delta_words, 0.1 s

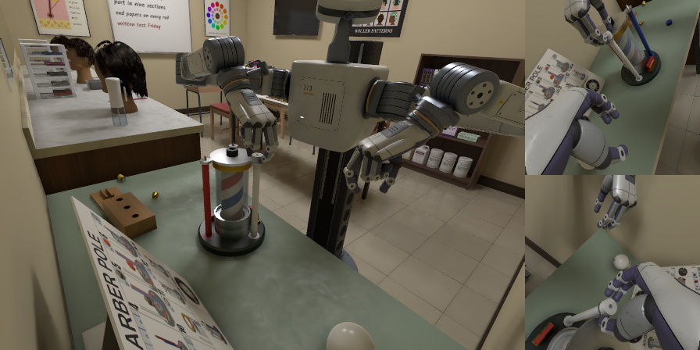R -1 221 563, -1 100 0, 69 1 -73, 29, tips 15 25 124, 24 69 126, 6 69 125, -10 41 66, -21 39 59. L 228 245 479, 1 100 0, 100 -1 -2, 41, tips 14 -19 125, 24 -74 125, 6 -74 125, -10 -41 66, -21 -39 60. Base. Camera 470, 2 44 90, 100 -5 0

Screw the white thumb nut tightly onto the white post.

R down 1 near 1 ccw 28t500500500i500500500m500500500r500500500l500500499 L right 0 open 1t500500500i500499500m500500500r500500499l500500500
